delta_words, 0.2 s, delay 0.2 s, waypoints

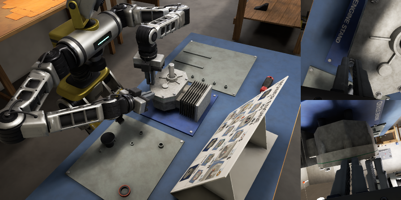R -48 642 713, 61 37 70, -76 0 65, 5. L -45 629 781, 0 100 -1, 94 0 -33, 9. Base. Camera 1577, -5 68 73, 100 7 0

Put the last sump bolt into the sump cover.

R down 2 away 2 tipaway 0 open 2 L right 0 ccw 1 open 8 B500500500
